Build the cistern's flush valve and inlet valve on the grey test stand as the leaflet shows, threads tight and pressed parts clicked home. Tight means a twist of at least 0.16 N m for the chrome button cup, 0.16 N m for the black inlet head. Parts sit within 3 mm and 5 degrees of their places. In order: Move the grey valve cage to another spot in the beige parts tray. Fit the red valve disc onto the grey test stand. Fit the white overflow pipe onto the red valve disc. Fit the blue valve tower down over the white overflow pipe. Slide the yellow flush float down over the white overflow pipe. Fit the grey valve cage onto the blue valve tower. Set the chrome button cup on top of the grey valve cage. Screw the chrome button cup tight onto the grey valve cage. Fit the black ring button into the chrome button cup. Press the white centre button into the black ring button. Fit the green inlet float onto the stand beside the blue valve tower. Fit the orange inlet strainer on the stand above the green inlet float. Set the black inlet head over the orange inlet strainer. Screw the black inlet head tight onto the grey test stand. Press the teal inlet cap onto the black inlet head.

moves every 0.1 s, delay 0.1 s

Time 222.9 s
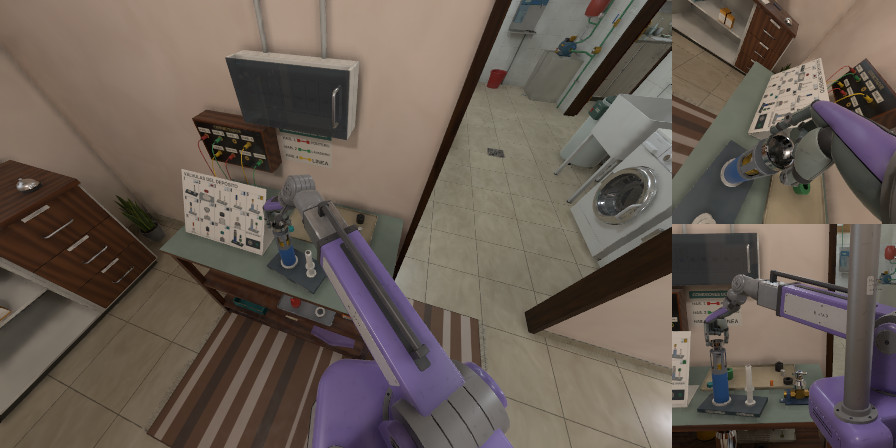C550 R450653380500600500414500550018t493521622i536569623m505538590r491533583l482534572e489608347 E504549

Rt506503501i496497500
Rt507501500i494498499
Rt509501499i492499499
Rt511500499i490499499
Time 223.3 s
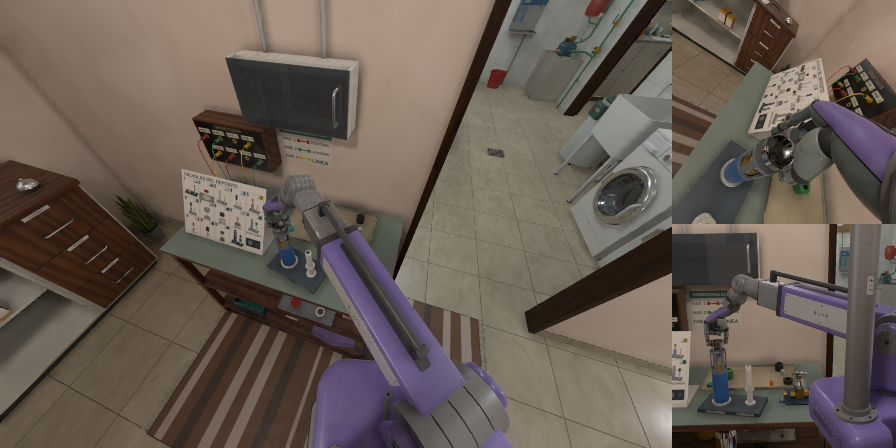C550 R450653380500600500413500550020t497519623i532571623m505538590r491533583l482534572e489608348 E504549

Rt513501500i490499500
Rt512502500i490498500
Rt511504500i491497500
Rt509504499
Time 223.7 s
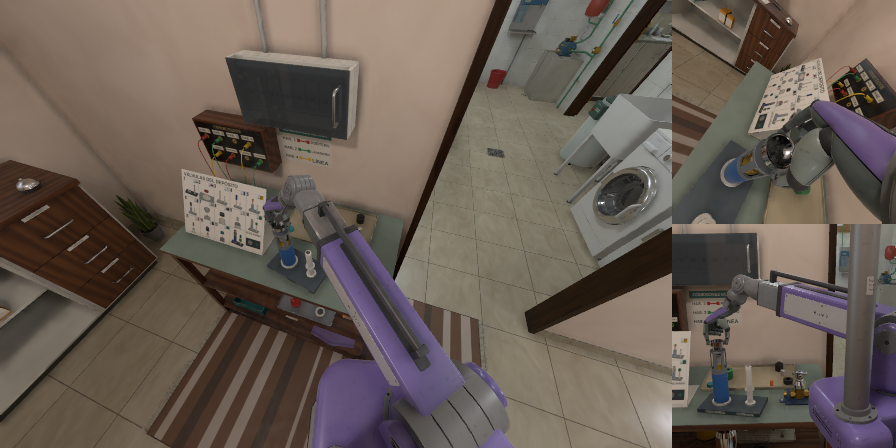C550 R450653380500600500413500550028t509514623i520576623m505538590r491533583l482534572e489608347 E504549

Rt505499500i497501500
Rt503497500i499504500
Rt500497500i500504500
Rt494498500i506502500
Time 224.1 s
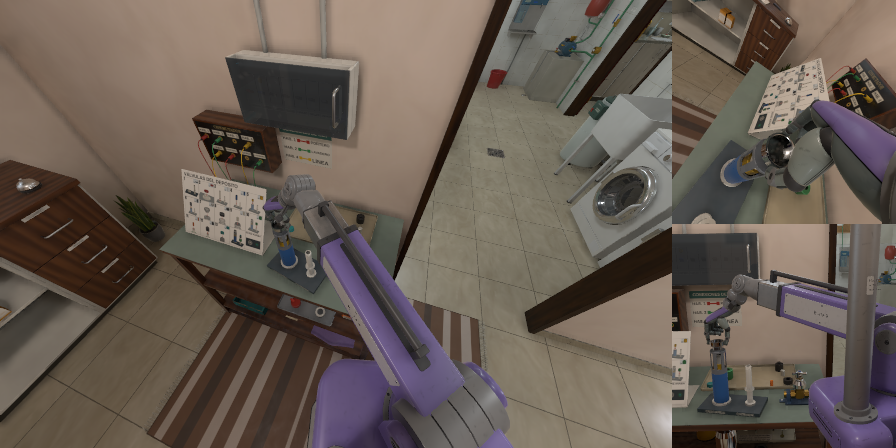C550 R450653380500600500414500550032t515512623i516579623m505538590r491533583l482534572e489608347 E504549

Rt485501500i514498500
Rt481505500i519494500
Rt483507500i516493500
Rt492508500i507492499
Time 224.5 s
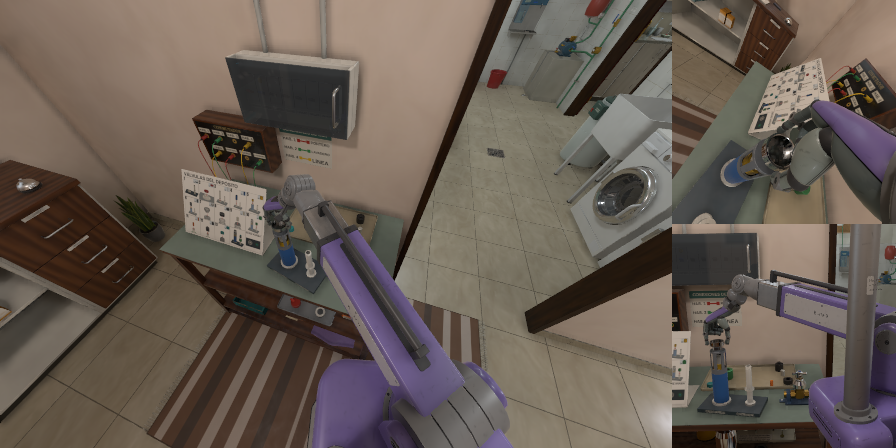C550 R450653380500600500414500550029t498513623i533576623m505538590r491533583l482534572e489608347 E504549

Rt500508500i500492499
Rt504508500i496492500
Rt505505500i496495500
Rt505504500i496497500
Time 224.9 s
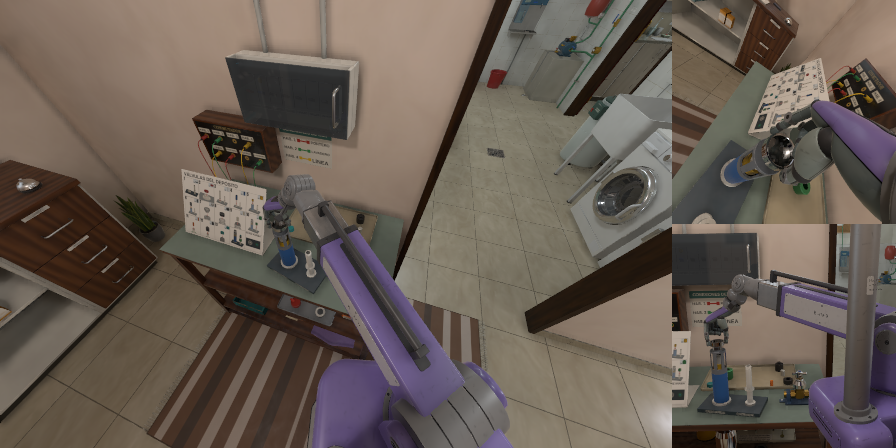C550 R450653380500600500414500550018t494521623i536569623m505538590r491533583l482534572e489608347 E504549

Rt507502500i495498499
Rt508501500i493499499
Rt510501500i491499499
Rt512501500i490499500
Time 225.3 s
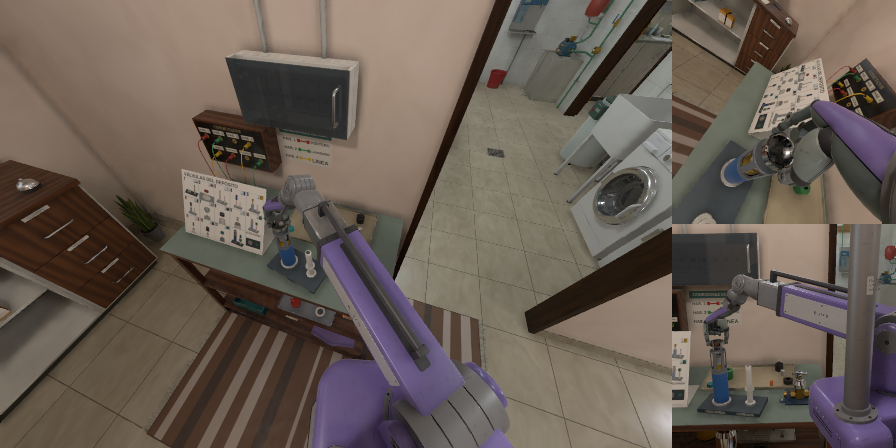C550 R450653380500600500413500550022t498518622i531572623m505538590r491533583l482534572e489608347 E504549

Rt513502500i490498500
Rt512503500i491497500
Rt510504499i493496499
Rt505499500i495500500
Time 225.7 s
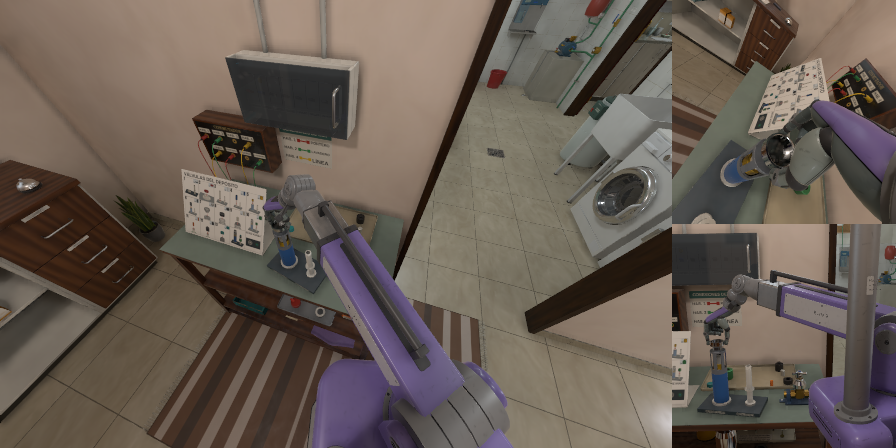C550 R450653380500600500413500550028t511514623i519576623m505538590r491533583l482534572e489608347 E504549

Rt503498500i497503500
Rt502498500i499504500
Rt497498500i503503500
Rt489499500i511500500
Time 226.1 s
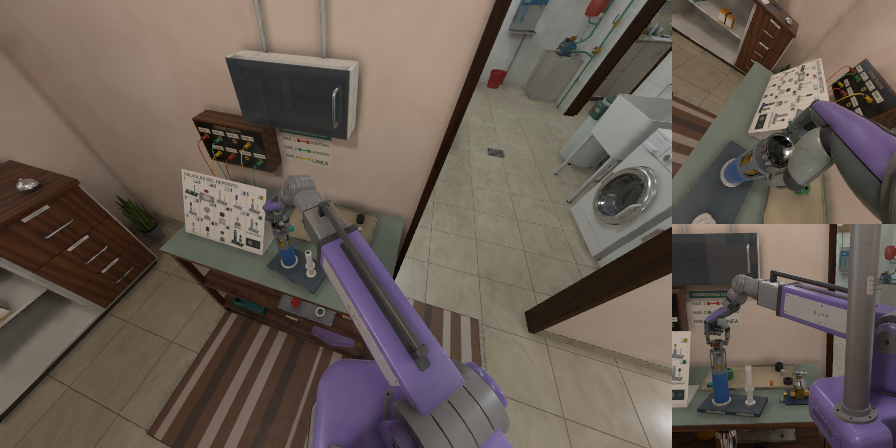C550 R450653380500600500414500550032t514512623i515579623m505538590r491533583l482534572e489608347 E504549

Rt482503500i518496500
Rt481507500i518492500
Rt488508500i511492500
Rt497508500i503492500
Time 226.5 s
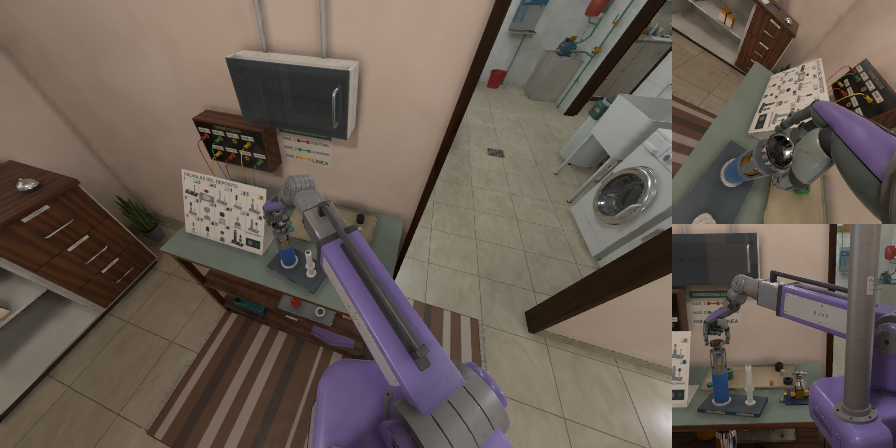C550 R450653380500600500414500550027t494515623i535575623m505538590r491533583l482534572e489608347 E504549

Rt503508500i497492500
Rt505507499i496493499
Rt505504500i496496500
Rt506503500i496497499
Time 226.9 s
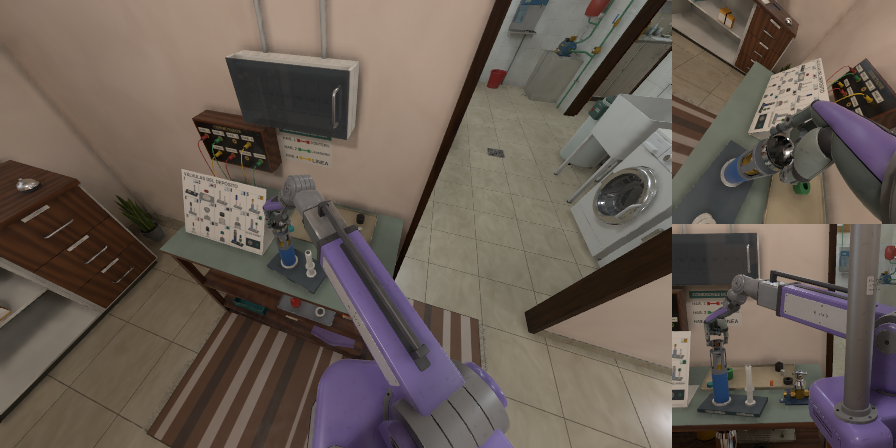C550 R450653380500600500414500550017t494521622i535569623m505538590r491533583l482534572e489608347 E504549

Rt508501500i494499499
Rt510501500i492499499
Rt511501500i490499500
Rt512501500i489498500
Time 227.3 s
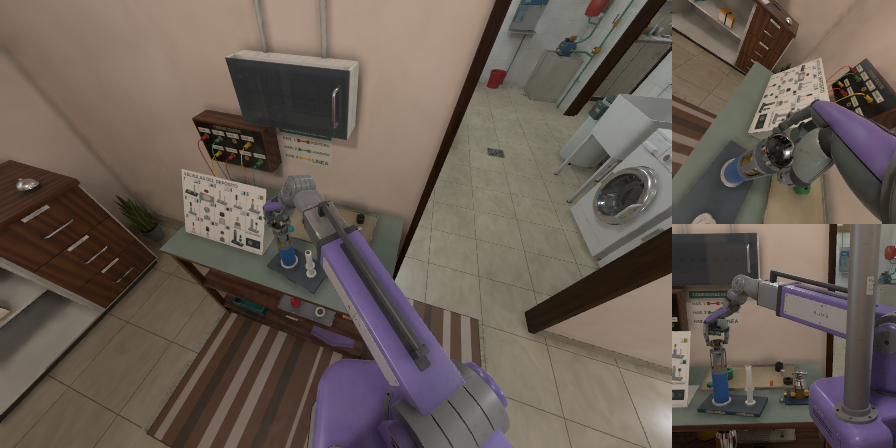C550 R450653380500600500413500550023t500517622i529573623m505538590r491533583l482534572e489608347 E504549

Rt512503500i490497500
Rt511504499i491496499
Rt509505499
Rt505499500i497501500
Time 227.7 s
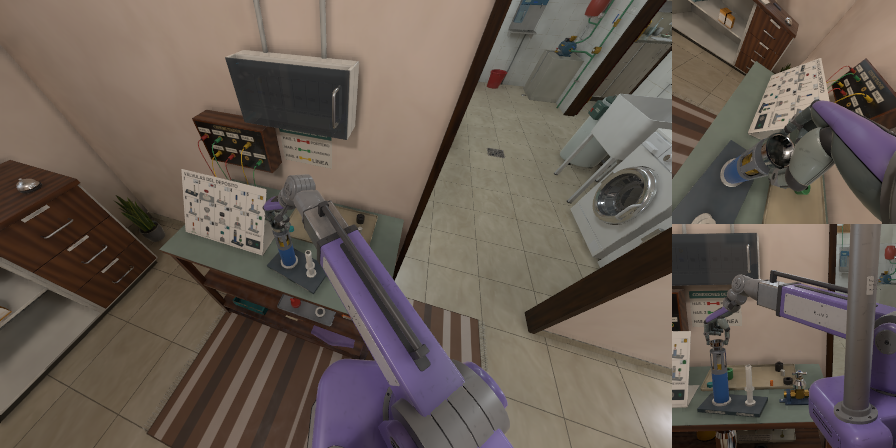C550 R450653380500600500413500550029t512514623i517576623m505538590r491533583l482534572e489608347 E504549

Rt502498500i499504500
Rt499497500i501504500
Rt492498500i508502500
Rt484501500i515498500
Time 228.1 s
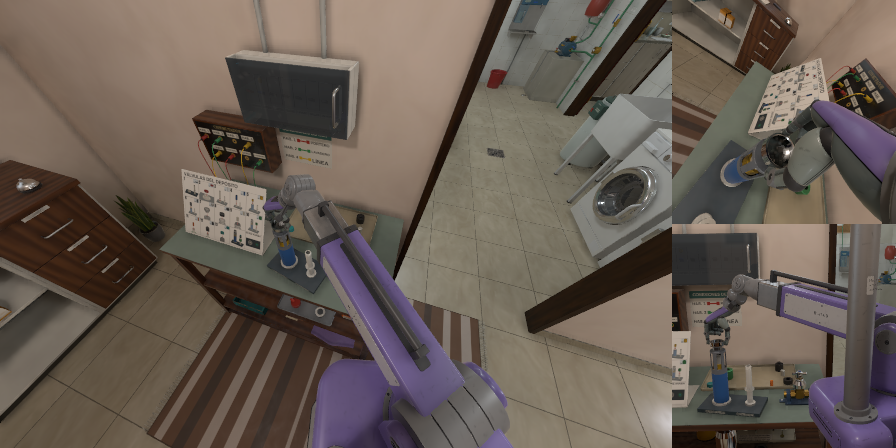C550 R450653380500600500414500550033t513511623i516580623m505538590r491533583l482534572e489608347 E504549

Rt481506500i519493500
Rt485508500i514491500
Rt494508500i506492500
Rt501508500i499492500
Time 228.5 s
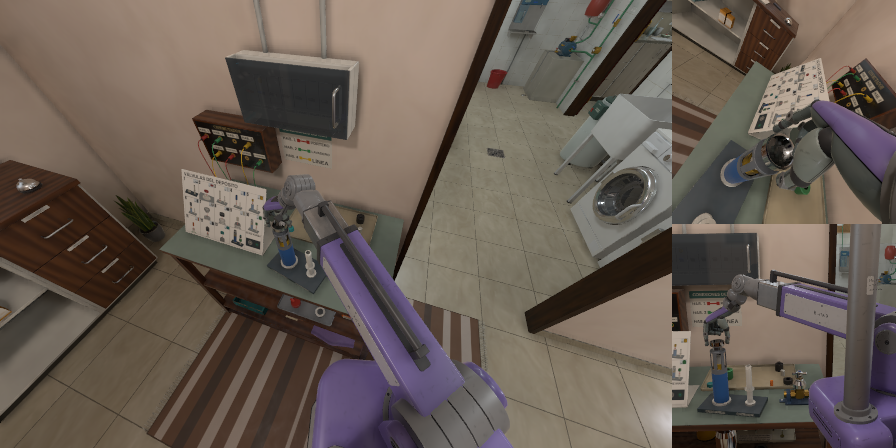C550 R450653380500600500414500550024t493516623i537573623m505538590r491533583l482534572e489608347 E504549

Rt504508500i496493500
Rt505505500
Rt505503500i496497499
Rt507502500i495498499
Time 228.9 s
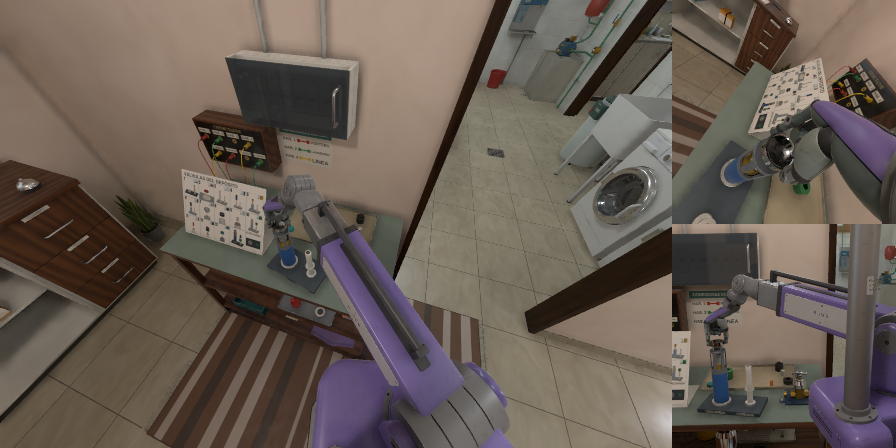C550 R450653380500600500414500550018t494521623i535569623m505538590r491533583l482534572e489608347 E504549

Rt509501500i493499499
Rt511501500i491499499
Rt512501500i489499499
Rt513502499i490498499
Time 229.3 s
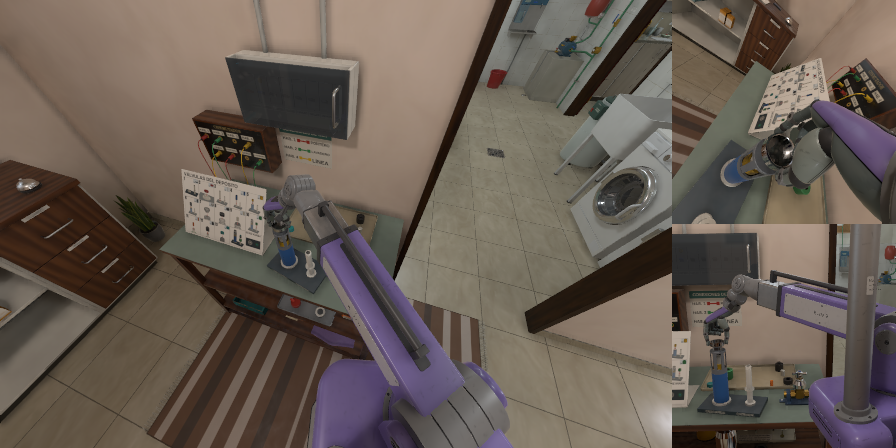C550 R450653380500600500413500550025t503516623i526574623m505538590r491533583l482534572e489608347 E504549

Rt512503499i491497499
Rt510504500i493496500
Rt505499500i495501500
Rt503498500i498503500
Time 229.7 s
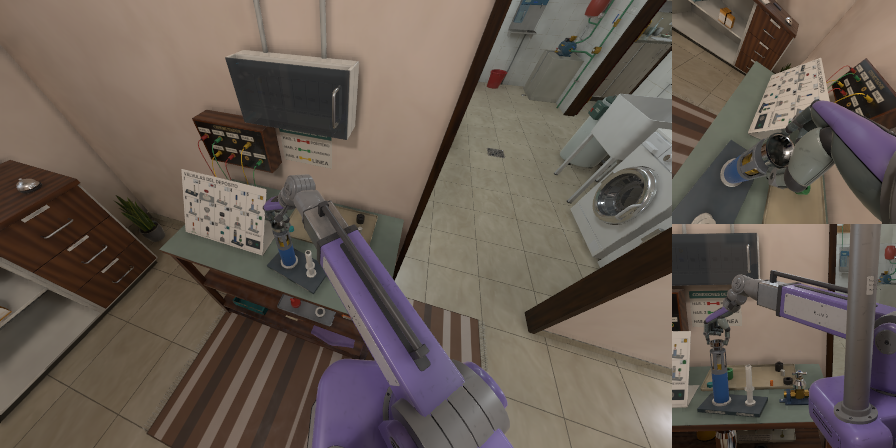C550 R450653380500600500413500550029t514513623i516577623m505538590r491533583l482534572e489608347 E504549

Rt501498500i500504500
Rt495498500i505503500
Rt487500500i513500500
Rt481504500i518495500
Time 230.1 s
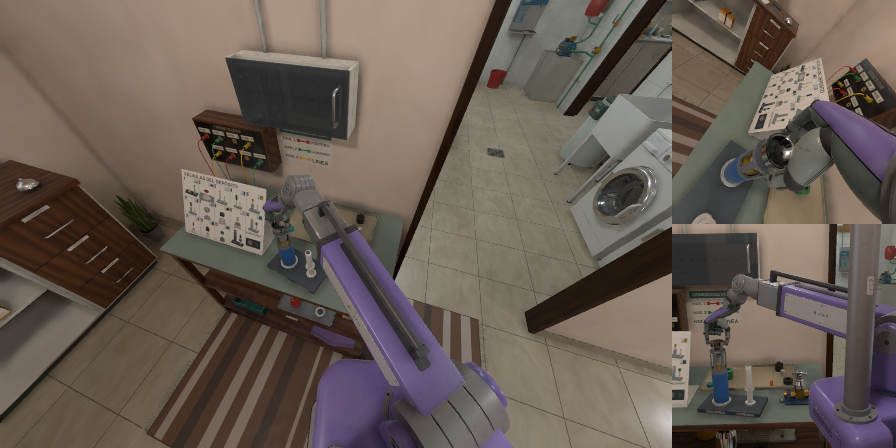C550 R450653380500600500414500550033t509511623i521580623m505538590r491533583l482534572e489608347 E504549

Rt482507500i517492500
Rt490508500i509492500
Rt498508500i501492500
Rt503508500i496492499
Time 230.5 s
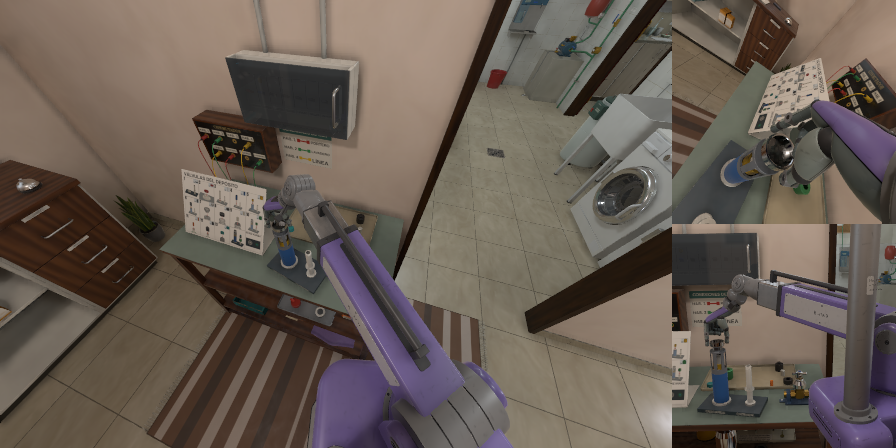C550 R450653380500600500414500550020t493519623i537571623m505538590r491533583l482534572e489608347 E504549

Rt505506500
Rt505503500i496496499
Rt506502500i495498500
Rt508501500i494499500
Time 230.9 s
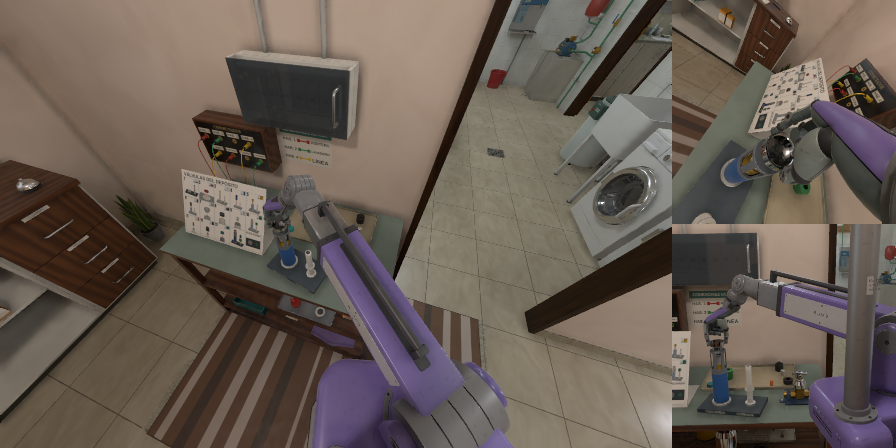C550 R450653380500600500414500550018t495520622i534569623m505538590r491533583l482534572e489608347 E504549

Rt510500500i492499500
Rt512500500i491499499
Rt513501500i490499500
Rt512503499i490497499
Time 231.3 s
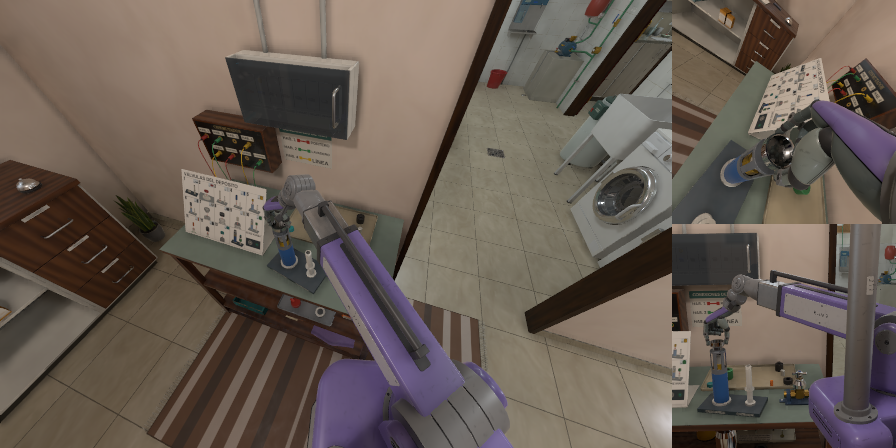C550 R450653380500600500413500550026t505515623i524575623m505538590r491533583l482534572e489608347 E504549

Rt511504499i492496499
Rt506500500i494500500
Rt503498500i497502500
Rt502497500i499504500
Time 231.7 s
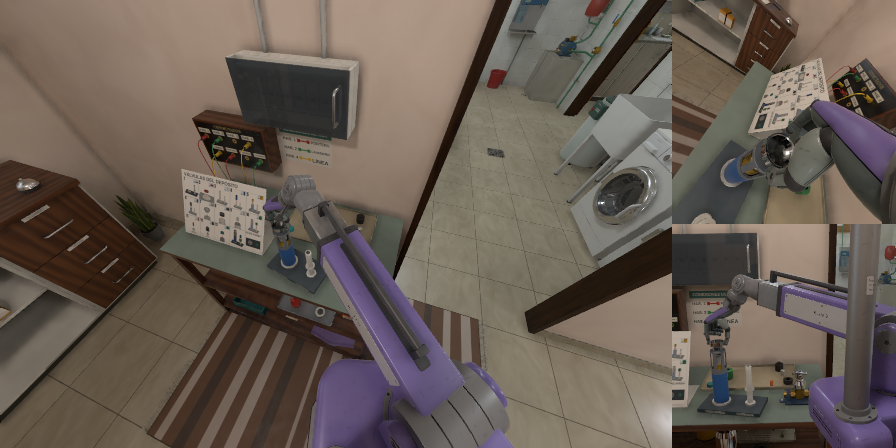C550 R450653380500600500413500550030t514513622i515577623m505538590r491533583l482534572e489608347 E504549

Rt499498500i503503500
Rt491498500i510501500
Rt483503500i517497500
Rt480507500i518493500
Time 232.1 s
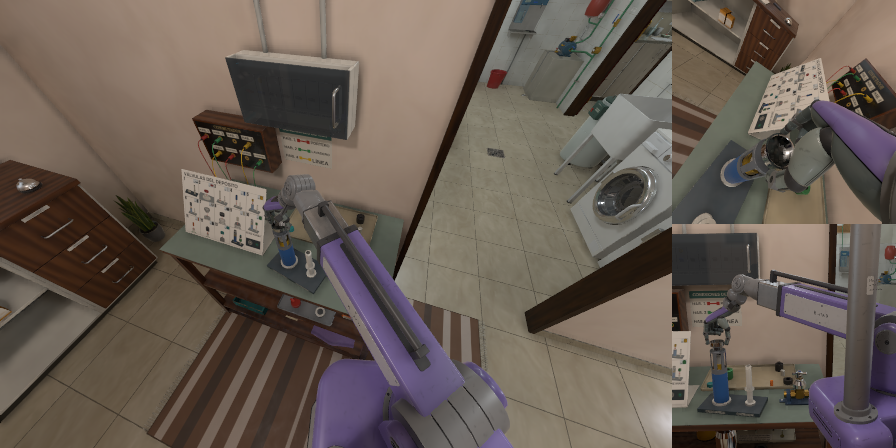C550 R450653380500600500414500550033t505511623i525579623m505538590r491533583l482534572e489608347 E504549

Rt486508500i512492500
Rt495508500i504492500
Rt502508500i498492499
Rt505508500i496493499
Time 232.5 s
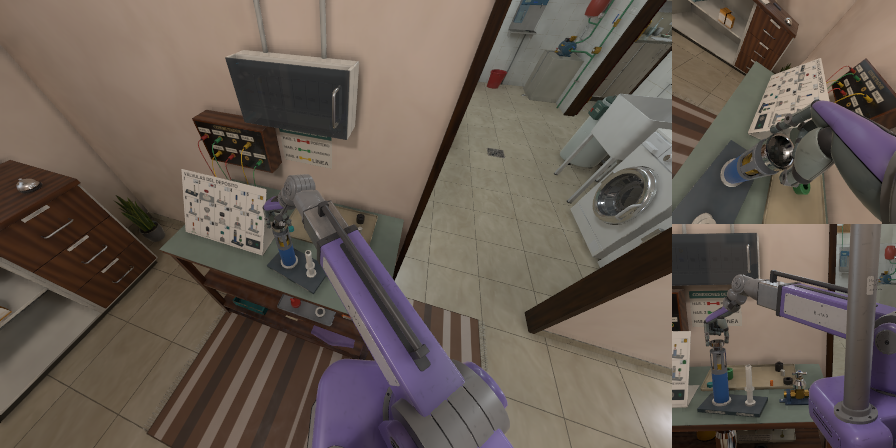C550 R450653380500600500414500550018t493520623i536569623m505538590r491533583l482534572e489608347 E504549

Rt505504500
Rt506502500i496498500
Rt507501500i494499500
Rt509500500i492500500
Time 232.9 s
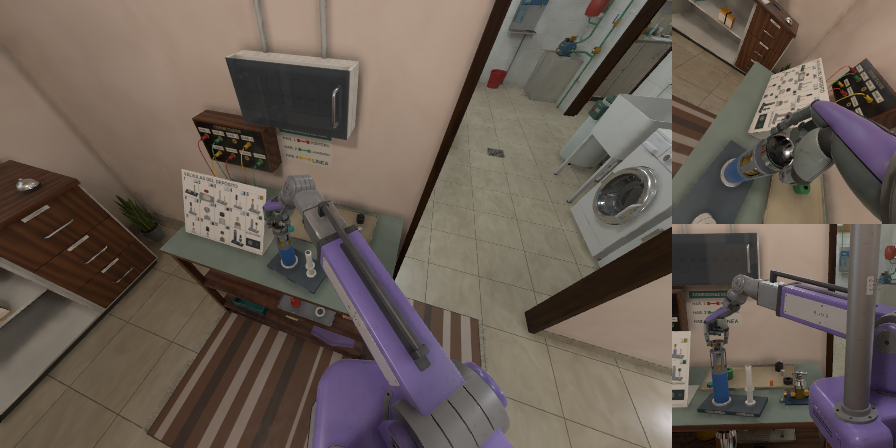C550 R450653380500600500414500550019t496520622i533570623m505538590r491533583l482534572e489608347 E504549

Rt511500500i491500499
Rt512501500i490499499
Rt512502500i490498500
Rt511503500i491497500
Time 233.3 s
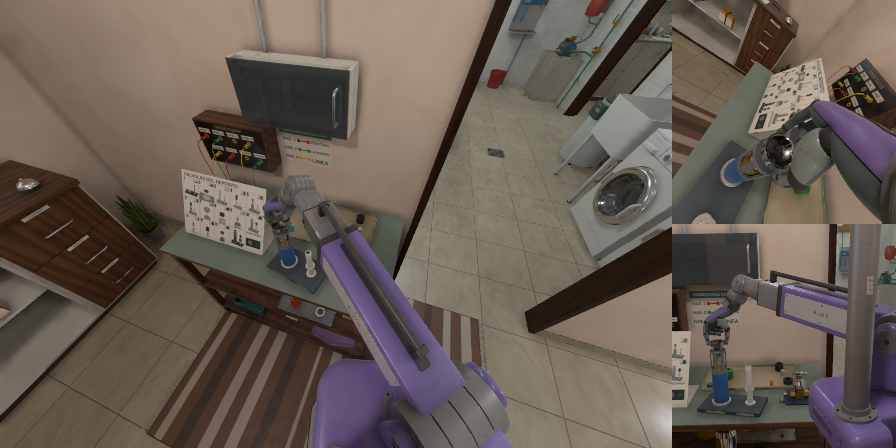C550 R450653380500600500413500550027t507515623i522575623m505538590r491533583l482534572e489608347 E504549

Rt509504500i493496500
Rt505499500i497501500
Rt503497500i499504500
Rt500497500
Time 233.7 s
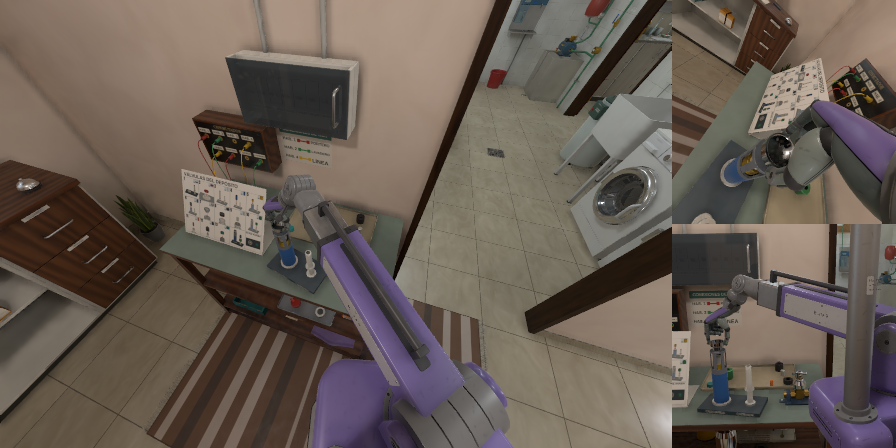C550 R450653380500600500413500550030t514512623i515578623m505538590r491533583l482534572e489608347 E504549

Rt494497500i506503500
Rt485500500i514499500
Rt480505499i519494499
Rt483508499i516492499
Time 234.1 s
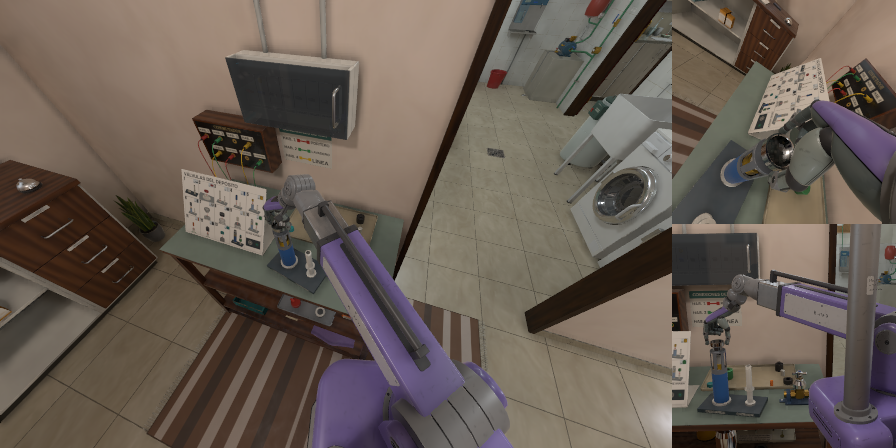C550 R450653380500600500414500550031t501511623i529578623m505538590r491533583l482534572e489608347 E504549

Rt492509500i508492500
Rt500508500i500493500
Rt504508500i496492500
Rt505505500
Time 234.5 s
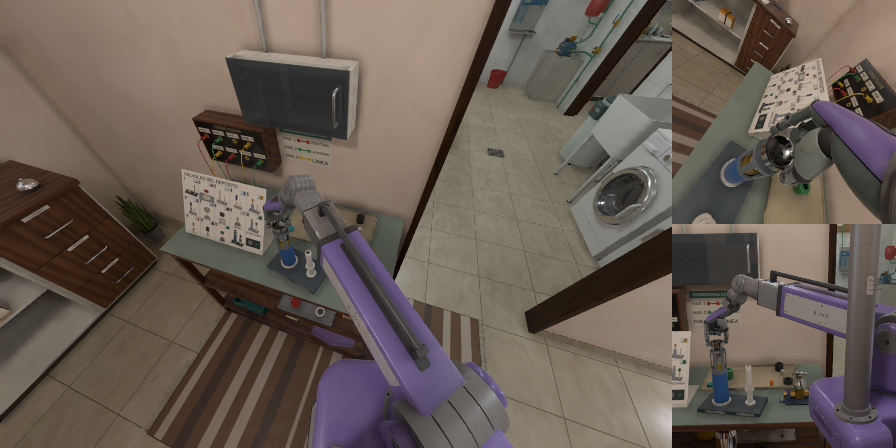C550 R450653380500600500414500550017t494521622i536569623m505538590r491533583l482534572e489608347 E504549

Ri497496500
Rt505503501i497497500
Ri496497499
Rt506502500i496497499
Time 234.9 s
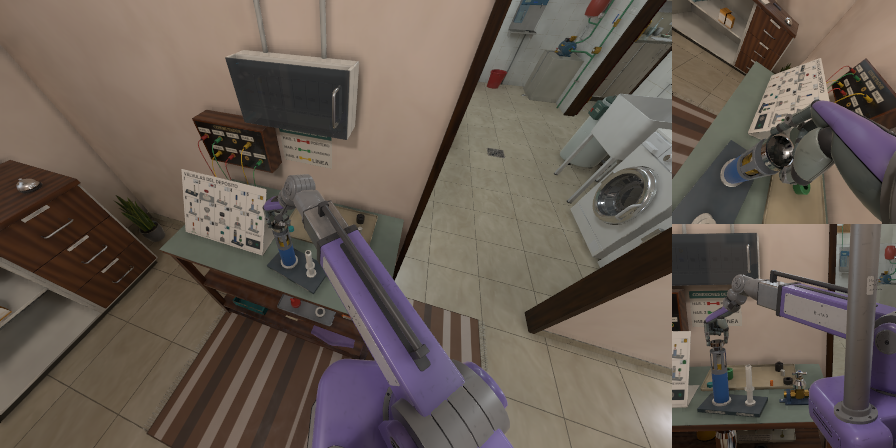C550 R450653380500600500413500550018t495520623i534569623m505538590r491533583l482534572e489608347 E504549

Ri495498499
Rt506502500
Rt506502500i496497500
Ri496497500
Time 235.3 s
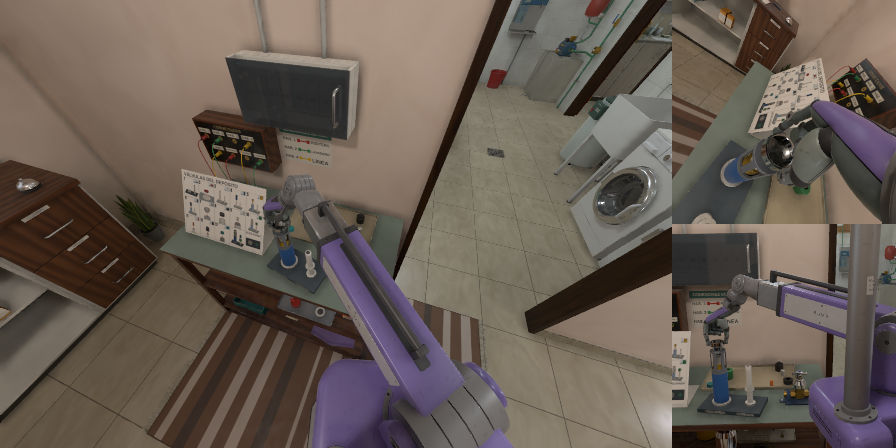C550 R450653380500600500413500550022t498518622i531571623m505538590r491533583l482534572e489608347 E504549

Rt502499500i499501500
Rt499497500i501503500
Rt498496500i502504500
Rt497497500i503502500
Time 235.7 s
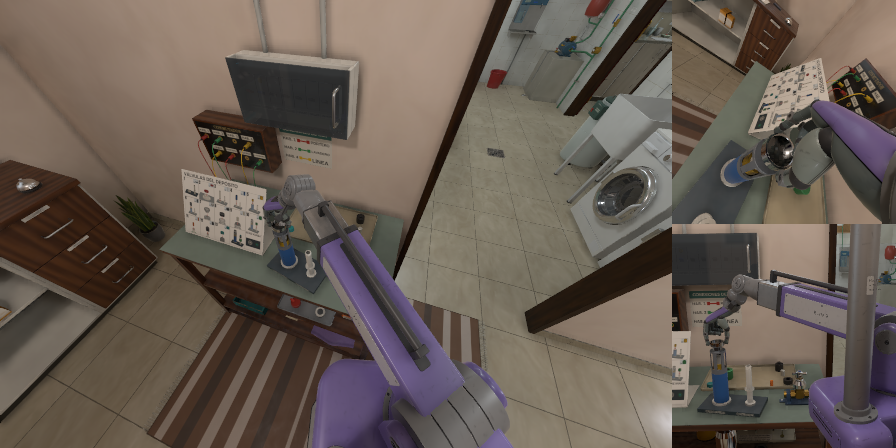C550 R450653380500600500414500550026t498515622i531575623m505538590r491533583l482534572e489608347 E504549

Rt496500500i504500500
Rt495503500i505498500
Rt495504500i505497500
Rt497505500i502496500
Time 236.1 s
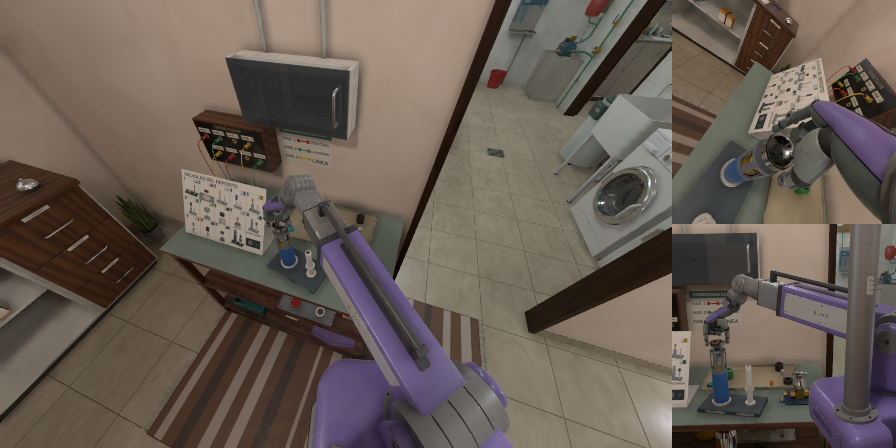C550 R450653380500600500414500550025t493516622i537574623m505538590r491533583l482534572e489608347 E504549

Rt501505501i499494500
Rt504507500i496493499
Rt505507500i496493499
Rt505504500i497496499
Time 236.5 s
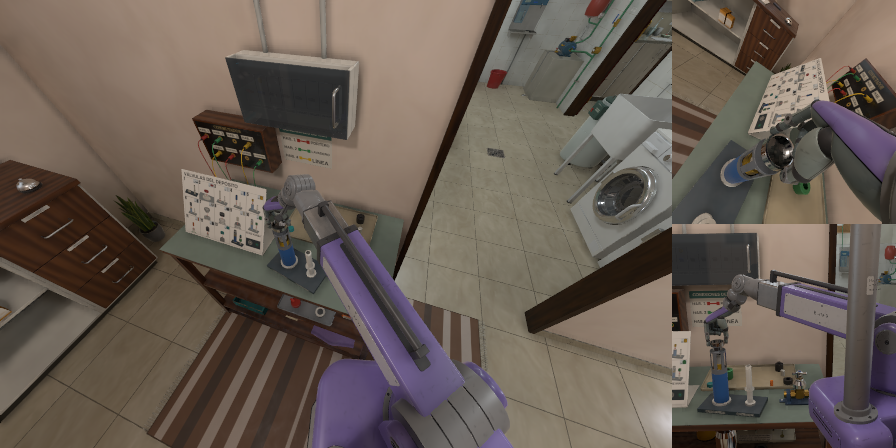C550 R450653380500600500414500550017t493521622i535569623m505538590r491533583l482534572e489608347 E504549

Ri497496500
hold
Ri497496500
hold
Rt505503500
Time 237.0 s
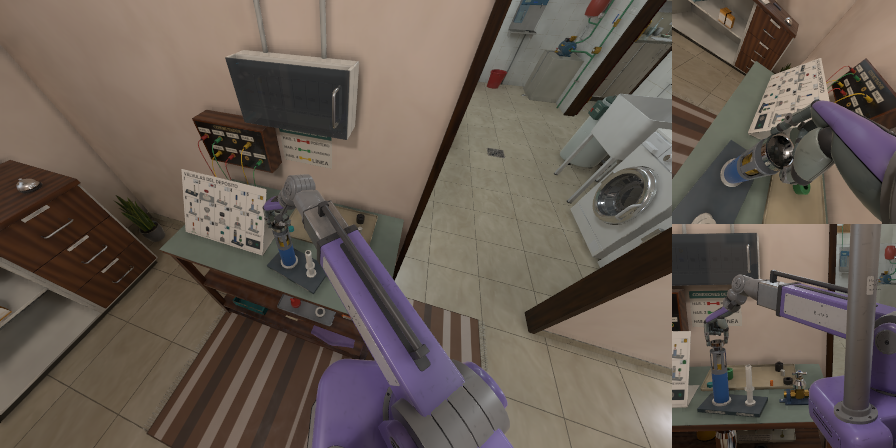C550 R450653380500600500413500550018t494521622i535569623m505538590r491533583l482534572e489608347 E504549

Ri497496499
hold
hold
Rt502503501i499497500
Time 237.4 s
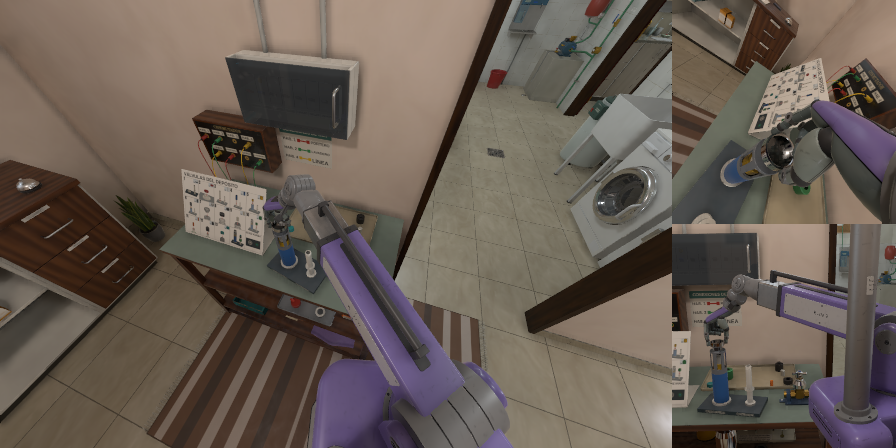C550 R450653380500600500413500550019t495520622i534570623m505538590r491533583l482534572e489608347 E504549

Rt499499500i501501500
Rt497497500i502504500
Rt500496500i500505500
Rt507493500i494507500
Rt514493500i486507500
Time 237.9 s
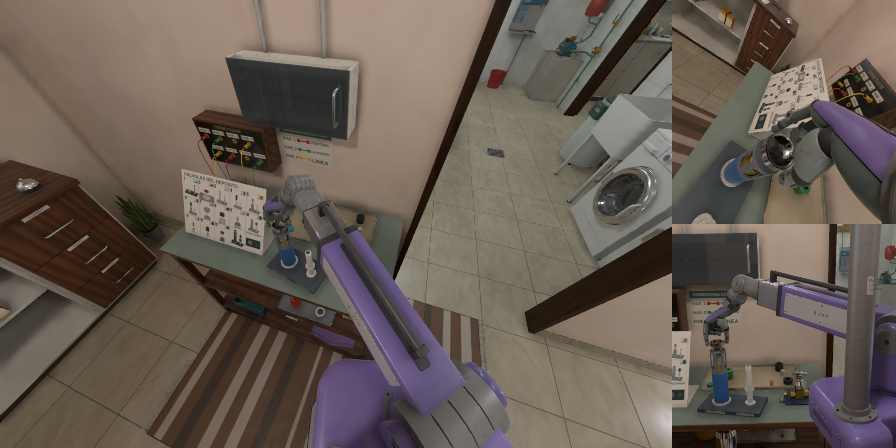C550 R450653380500600500414500550026t496515622i533575623m505538590r491533583l482534572e489608347 E504549

Rt518495500i483505500
Rt498501500i501500500
Rt502501500i499502500m500499498r500499498
Rt507500499i494503500m501498497r500498495l500499499
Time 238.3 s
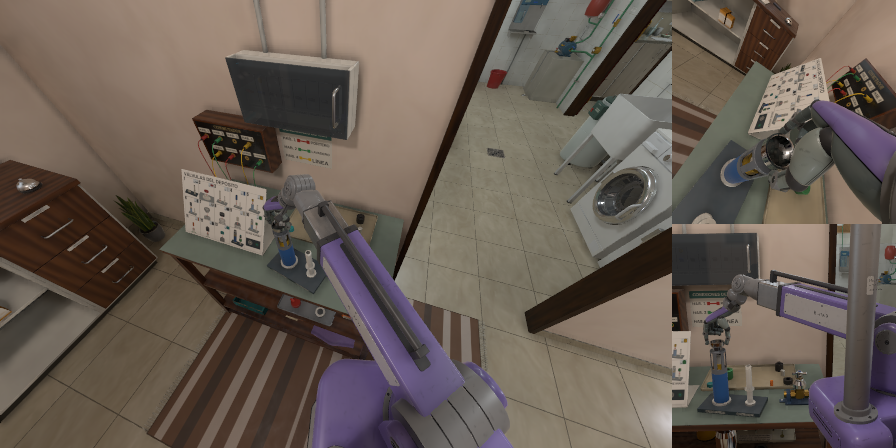C550 R450653380500600500414500550031t504512623i525580623m505538590r491533582l482534572e489608347 E504549

hold
Rl500499499
hold
R501502500
hold
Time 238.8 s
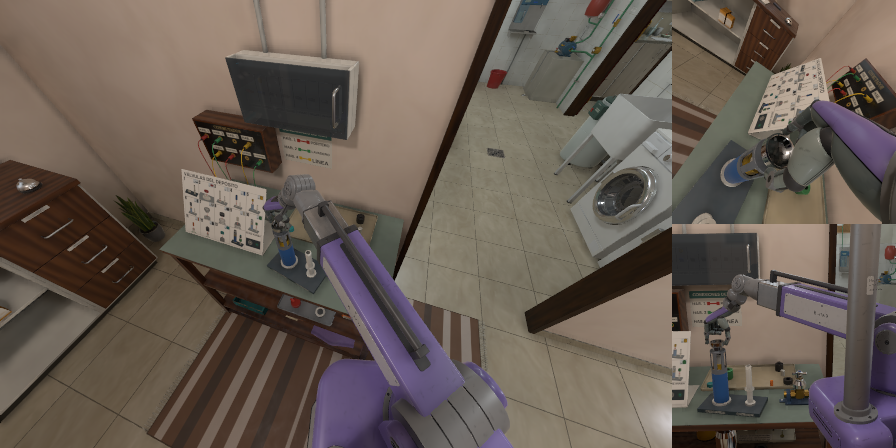C550 R450653380500600500414500550033t515511622i515583623m506536587r491532579l482532571e489608348 E504549

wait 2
R501500499t500501500i500499500
Rt500504500i500497500
Ri500496500
Rt500504500i500496500
Rt500498500i500496500
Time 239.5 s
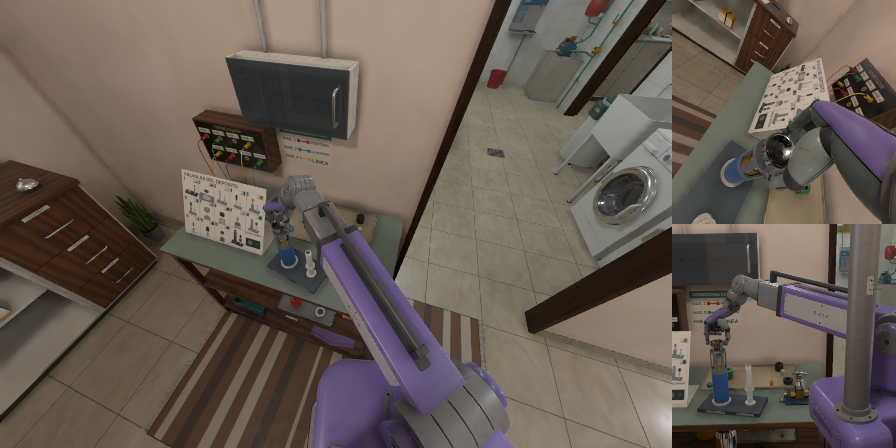C550 R450653380500600500414500550030t515513622i516580623m506536587r491532579l482532571e489608348 E504549

Rt500498500i500495500
Ri499495500
Rt500501500i500499500
Rt500505500i500496500m500499497r500499497l501500498
Rm500498496r501499496l501499497
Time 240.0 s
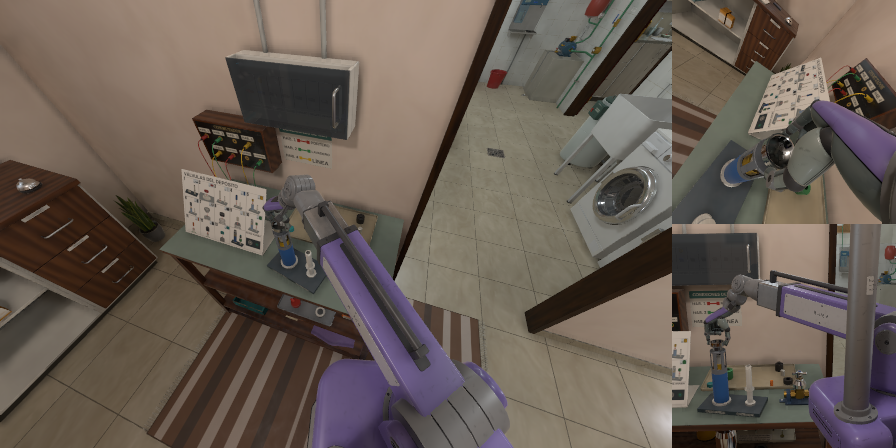C550 R450653380500600500414500550029t515512622i515577623m506536586r491531578l482532570e489608348 E504549

Rt500506500i500494500m500498496r501499496l501499496
Rt500507499i500492499m500499496r500499496l501499496
Rm500499496r500499496
Rt501506499i501493499r500499496
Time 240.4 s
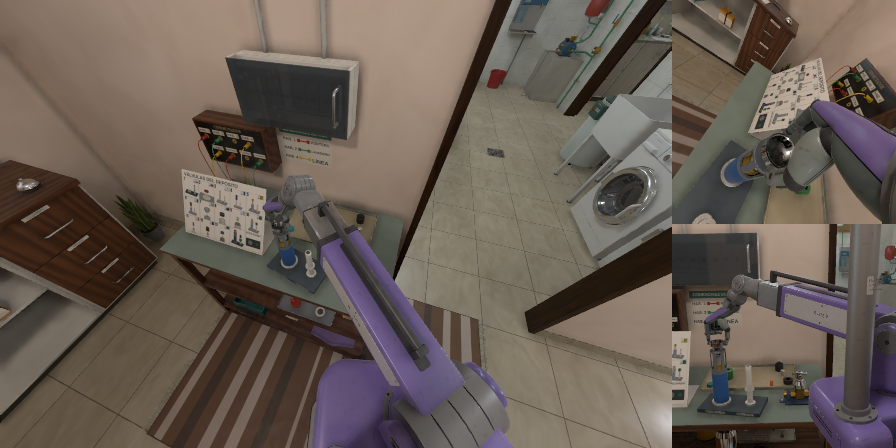C550 R450653380500600500414500550026t515514622i515576623m506534581r492530573l482531565e489608348 E504549

Rm500500497l501500499
hold
R501500500501503500500
R501500500501506500500
R501500499500509500500
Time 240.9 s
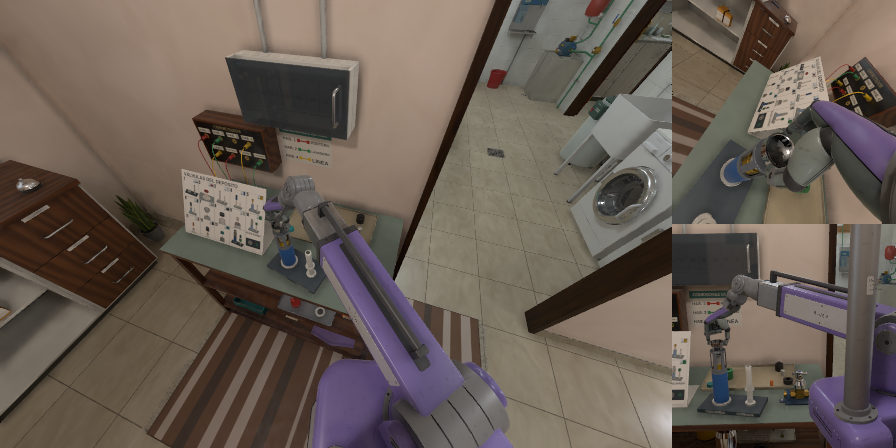C550 R450653380500600500415500553026t515514622i516576623m507534578r492529572l483531564e489608346 E504549

R501500499500510500500
R501500500500510501500
R501500500501509501500
R501500500501506500500
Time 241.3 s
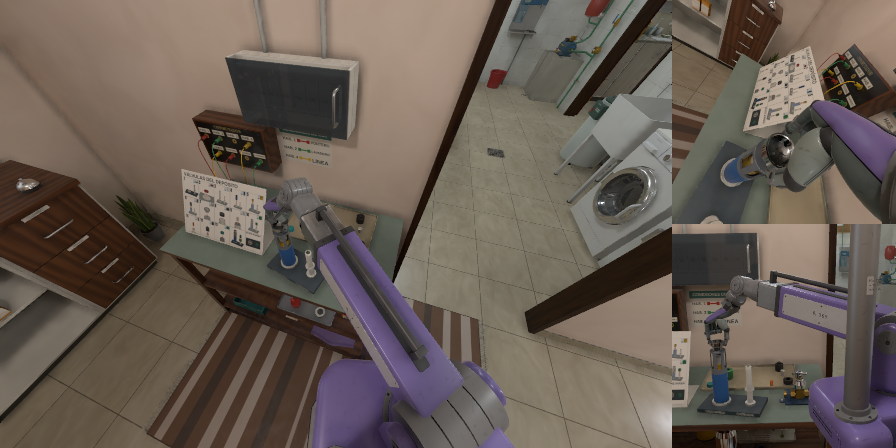C550 R450653380499600500424499564026t515514622i516576623m507534578r492529572l483531564e488608344 E504549

R501500499500503500500
hold
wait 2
Rt502510499i500488499m500499499r500500497l501500499
Rt503512498i500486499m500499496r500499496l501500497
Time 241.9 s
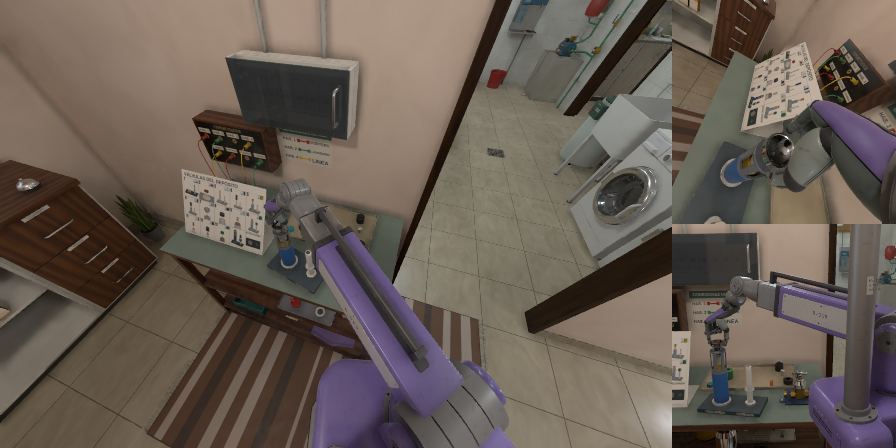C550 R450653380500600500425500566026t514514622i516576623m507534578r492529571l483531563e487608343 E504549

Rr500499496l501500497
Rm500499496r500499496l501500497
Rm500499496r500500496l501500497
hold
